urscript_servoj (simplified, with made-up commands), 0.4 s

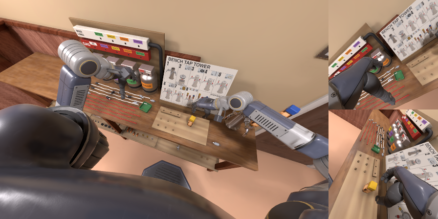R joints 43 72 -99 93 85 -48 -23, 470 -61 951, 0 0 -100, 35 94 0, 48, tips 15 15 125, 24 78 126, 6 78 125, -10 40 66, -21 39 60. L joints 74 58 -49 130 60 -108 27, 382 296 1130, 0 0 -100, -100 0 0, 96, tips 15 12 123, 21 -106 124, 4 -106 125, -13 -107 122, -28 -104 102. Torso joints 659. Base. Camera 99 24 1506, 50 18 -85, 33 -94 0
right: servoj([0.7561, 1.2565, -1.7195, 1.6312, 1.4763, -0.8374, -0.3948])
right: rq_move(128)
right: set_thumb([0.015, 0.015, 0.125])
right: set_index([0.024, 0.078, 0.126])
right: set_middle([0.006, 0.078, 0.125])
right: set_ring([-0.010, 0.040, 0.066])
right: set_little([-0.021, 0.039, 0.060])
left: servoj([1.2898, 1.0081, -0.8639, 2.2619, 1.0475, -1.8924, 0.4636])
left: rq_move(0)
left: set_thumb([0.015, 0.012, 0.123])
left: set_index([0.021, -0.106, 0.124])
left: set_middle([0.004, -0.106, 0.125])
left: set_ring([-0.013, -0.107, 0.122])
left: set_little([-0.028, -0.104, 0.102])
set_torso([0.659])
set_base([0.000, 0.000, 0.0000])

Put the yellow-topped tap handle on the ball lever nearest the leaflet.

right: servoj([0.6871, 1.1893, -1.7508, 1.5347, 1.5191, -0.8048, -0.5554])
right: rq_move(127)
right: set_thumb([0.015, 0.016, 0.125])
right: set_middle([0.006, 0.079, 0.125])
left: servoj([1.2878, 1.0128, -0.8586, 2.2612, 1.0533, -1.8952, 0.4663])
set_torso([0.658])
set_base([0.000, 0.000, 0.0001])
